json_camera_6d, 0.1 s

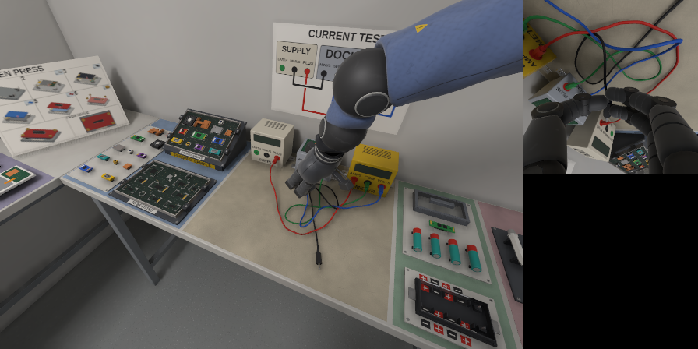R 128 24 649, -5 39 92, -82 51 -26, 0, tips 0 -17 160, 15 1 160, -15 8 162. Camera 528, 0 -76 -65
{"arm": {"position": [0.128, 0.024, 0.649], "rotation": [0.574, 0.764, -0.294, -0.818, 0.514, -0.259], "gripper": 0.000, "thumb": [0.000, -0.017, 0.160], "index": [0.015, 0.001, 0.160], "middle": [-0.015, 0.008, 0.162]}}

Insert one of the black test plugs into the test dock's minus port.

{"arm": {"position": [0.120, 0.007, 0.670], "rotation": [0.295, 0.847, -0.442, -0.956, 0.257, -0.145], "gripper": 0.000, "thumb": [0.000, 0.002, 0.148], "index": [0.015, -0.011, 0.152], "middle": [-0.015, -0.009, 0.152]}}
